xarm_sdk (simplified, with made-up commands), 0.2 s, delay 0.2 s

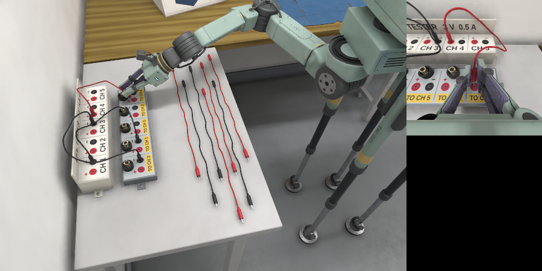R 888 -87 73, 83 7 -56, 8 -100 0, 10. Base. Camera 728 667 772, -7 -61 -79, -99 12 0
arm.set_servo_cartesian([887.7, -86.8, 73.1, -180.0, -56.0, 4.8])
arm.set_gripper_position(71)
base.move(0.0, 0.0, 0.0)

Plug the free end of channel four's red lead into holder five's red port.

arm.set_servo_cartesian([887.6, -88.1, 70.7, -180.2, -56.1, 4.9])
arm.set_gripper_position(54)
base.move(0.0, 0.1, 0.0)
